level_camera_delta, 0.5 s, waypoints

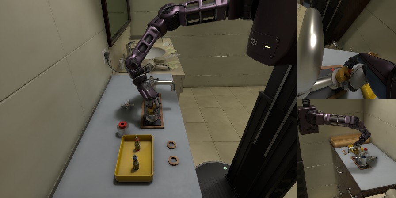R 2 412 573, 0 100 0, 68 0 -73, 31, tips 5 17 104, 21 60 105, 6 61 105, -8 36 47, -18 35 42. Base. Camera 1321, -2 54 84, 100 3 0

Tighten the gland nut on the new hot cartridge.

R499496501500484501530t504484500i499517500m500516499r500499503l500498503 B500500500
